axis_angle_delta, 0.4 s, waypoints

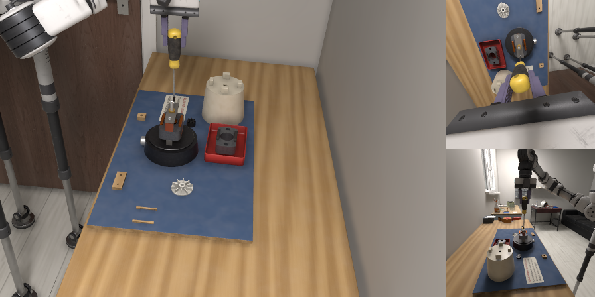R 642 50 323, 0 0 -100, -92 -39 0, 32. Base. Camera 1122 -900 827, -26 75 -61, 92 38 8

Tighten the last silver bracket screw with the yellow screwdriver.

position: 0.1 -0.1 0.0; rotation: 0.00 0.01 1.00 53.0; gripper: 2.2
base: 0.0 0.0 0.0
